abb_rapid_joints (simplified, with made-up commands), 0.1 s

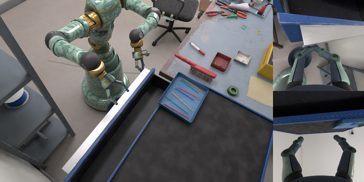R joints -13 114 34 72 -69 49 88, 516 -457 237, 82 -3 -57, 4 100 0, 59, tips 0 -36 97, 0 35 97. L joints 104 -5 -81 82 -122 67 -7, 461 -214 101, 53 -49 -69, -28 -87 40, 0, tips 0 -3 93, 0 -5 96. Torso joints 215. Camera 725 -749 848, -24 48 -84, 84 54 7
T_ROB_R: MoveAbsJ [-12.7,114.2,33.9,72.0,-69.1,49.1,87.8], v10, fine, tool0;
T_ROB_R: g_MoveTo 59.4;
T_ROB_R: Set_thumb [0.0,-35.5,96.8];
T_ROB_R: Set_index [0.0,34.8,96.8];
T_ROB_L: MoveAbsJ [103.9,-5.1,-80.7,82.3,-121.6,67.2,-6.7], v10, fine, tool0;
T_ROB_L: g_MoveTo 0.0;
T_ROB_L: Set_thumb [0.0,-3.5,92.6];
T_ROB_L: Set_index [0.0,-5.4,96.3];
Set_torso [214.8];

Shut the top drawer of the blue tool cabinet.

T_ROB_R: g_MoveTo 59.8;
T_ROB_R: Set_thumb [0.0,-35.7,96.8];
T_ROB_R: Set_index [0.0,35.1,96.8];
T_ROB_L: MoveAbsJ [103.9,-7.8,-82.8,70.1,-124.7,60.7,-14.7], v500, fine, tool0;
T_ROB_L: Set_thumb [0.0,-27.0,67.1];
T_ROB_L: Set_index [0.0,31.7,47.4];
